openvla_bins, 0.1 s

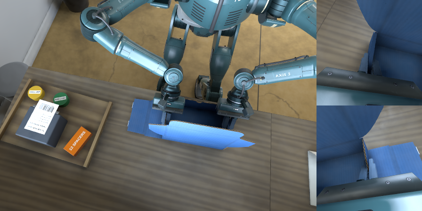R 24 75 835, -14 87 48, -98 -18 4, 2. L 253 95 814, -13 87 47, -98 -17 3, 9. Base. Camera 828, 2 -36 -93

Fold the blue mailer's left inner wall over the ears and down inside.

128 128 128 128 128 128 0 128 128 128 128 129 127 10 128 128 128
